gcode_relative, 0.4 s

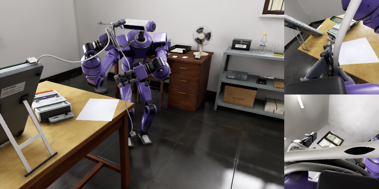R 615 -208 1234, 13 90 42, 26 37 -89, 103. L 703 -287 970, -8 -93 -37, -97 16 -19, 0. Camera 1815 -473 1376, -88 26 -40, 28 96 1

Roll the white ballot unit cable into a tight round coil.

T1 G91 G1 X-28.3 Y13.2 Z-37.6 A-8.4 B3.2 C11.9 S103.8
T2 G91 G1 X36.6 Y-7.3 Z8.0 A4.7 B-11.3 C-8.4 S0.0
